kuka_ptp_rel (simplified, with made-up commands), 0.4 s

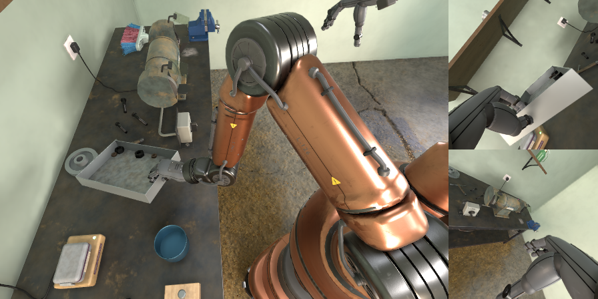R joints -42 -4 -30 125 -50 34 41, 420 -180 501, 0 0 -100, 100 0 0, 81, tips 13 -10 103, 18 89 104, 3 90 105, -11 90 102. L joints -14 59 -37 124 37 -60 3, 482 368 228, 29 42 -86, -65 -58 -50, 0, tips 11 -34 103, 18 -44 105, 6 -46 104, -10 -52 101. Torso joints 394. Camera 124 388 814, 47 -32 -82, -58 -82 -1

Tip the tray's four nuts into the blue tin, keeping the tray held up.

R: PTP_REL {A1 0.04, A2 0.06, A3 -0.08, A4 -0.05, A5 0.11, A6 -0.08, A7 -0.16}
L: PTP_REL {A1 -6.63, A2 -11.17, A3 -5.79, A4 1.80, A5 6.48, A6 17.50, A7 -14.77}
